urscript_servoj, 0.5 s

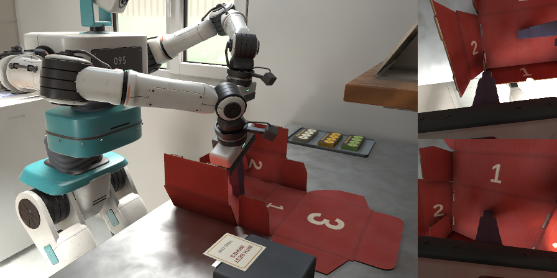R joints 95 23 -103 69 -62 68 -139, 552 -51 16, -4 38 -92, -3 -92 -38, 0. L joints 118 14 -118 82 -55 79 -124, 472 64 91, -9 0 -100, -1 -100 0, 0. Torso joints 302. Base. Camera 877 -794 404, -46 83 -30, 87 49 3
servoj([1.6575, 0.4058, -1.8051, 1.2117, -1.0904, 1.1793, -2.4229]) # right
rq_move(255) # right
servoj([2.0581, 0.2478, -2.0596, 1.4292, -0.9588, 1.3761, -2.1724]) # left
rq_move(255) # left
set_torso([0.302])
set_base([0.000, 0.000, 0.0000])

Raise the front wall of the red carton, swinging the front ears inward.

servoj([1.6368, 0.3914, -1.8141, 1.1937, -1.0912, 1.1821, -2.4358]) # right
servoj([1.9977, 0.2203, -2.0655, 1.3362, -0.9547, 1.3969, -2.2278]) # left
set_torso([0.300])
